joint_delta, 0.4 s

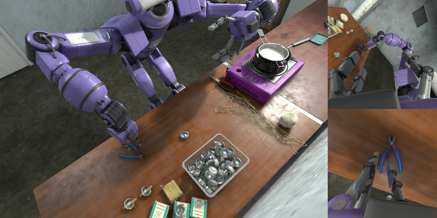R joints 57 121 -41 115 108 -61 7, 470 -447 46, 0 0 -100, 24 -97 0, 30. L joints 84 76 -20 117 143 -49 24, 513 -3 371, -7 -99 -14, -38 -10 92, 110. Torso joints 261. Camera 891 -485 801, -51 29 -81, 60 79 -10

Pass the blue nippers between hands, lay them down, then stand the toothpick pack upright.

R535382645391461290555517 L501499499499499500500500
